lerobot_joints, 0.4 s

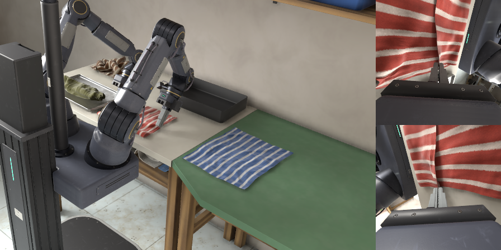R joints -20 47 -12 95 -2 78 -74, 363 -114 28, -58 0 -81, 81 0 -58, 1. L joints 6 46 23 99 -22 80 -55, 350 130 28, -58 -1 -81, -81 -1 58, 2. Torso joints 417. Base. Camera -837 -1174 919, 69 53 -49, 63 -77 7
{"right_j1.pos": -20.4, "right_j2.pos": 46.9, "right_j3.pos": -12.5, "right_j4.pos": 94.9, "right_j5.pos": -1.8, "right_j6.pos": 77.7, "right_j7.pos": -74.0, "right_grip.pos": 1, "left_j1.pos": 6.2, "left_j2.pos": 46.1, "left_j3.pos": 22.7, "left_j4.pos": 98.6, "left_j5.pos": -22.5, "left_j6.pos": 80.2, "left_j7.pos": -54.7, "left_grip.pos": 2, "t1.pos": 417.2, "forward.pos": 0.0, "left.pos": 0.0, "turn_left.pos": 0.0}

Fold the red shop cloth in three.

{"right_j1.pos": -20.0, "right_j2.pos": 47.9, "right_j3.pos": -12.4, "right_j4.pos": 94.0, "right_j5.pos": -1.8, "right_j6.pos": 77.9, "right_j7.pos": -74.2, "right_grip.pos": 0, "left_j1.pos": 6.4, "left_j2.pos": 46.9, "left_j3.pos": 22.5, "left_j4.pos": 97.7, "left_j5.pos": -22.5, "left_j6.pos": 80.6, "left_j7.pos": -55.2, "left_grip.pos": 1, "t1.pos": 417.2, "forward.pos": 0.0, "left.pos": 0.0, "turn_left.pos": 0.0}
